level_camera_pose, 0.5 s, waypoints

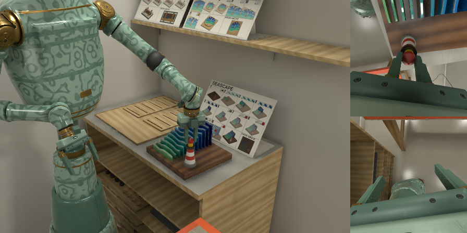R -341 673 1037, 41 87 -27, -54 0 -84, 110. L 70 665 1222, 0 100 0, 96 0 28, 28. Base. Camera 1707, 0 41 91, 100 -1 0
R415668509541587473446500416110 L517666555500600500596500528028 B500500500

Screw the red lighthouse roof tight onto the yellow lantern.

R415668509541587473446499416110 L518666556500600500597500524043
